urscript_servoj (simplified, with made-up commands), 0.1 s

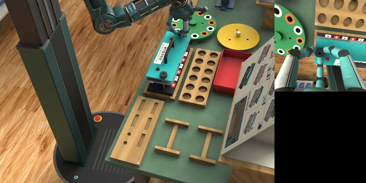R joints -28 4 105 21 -75 149, 394 211 121, -1 0 -100, -50 -87 1, 23, tips 0 -21 152, 16 9 152, -17 10 151. Torso joints 803. Base. Camera 563 -1014 1114, -21 64 -74, 97 22 -8
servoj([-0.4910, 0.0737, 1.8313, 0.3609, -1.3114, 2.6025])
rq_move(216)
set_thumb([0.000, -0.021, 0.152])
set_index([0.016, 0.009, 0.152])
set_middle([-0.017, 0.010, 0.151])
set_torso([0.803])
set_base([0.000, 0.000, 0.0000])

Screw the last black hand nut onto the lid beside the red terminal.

servoj([-0.5224, 0.0632, 1.8452, 0.2682, -1.2657, 2.7336])
rq_move(213)
set_thumb([0.000, -0.022, 0.152])
set_index([0.018, 0.010, 0.152])
set_middle([-0.018, 0.011, 0.151])
set_base([0.000, 0.000, 0.0002])
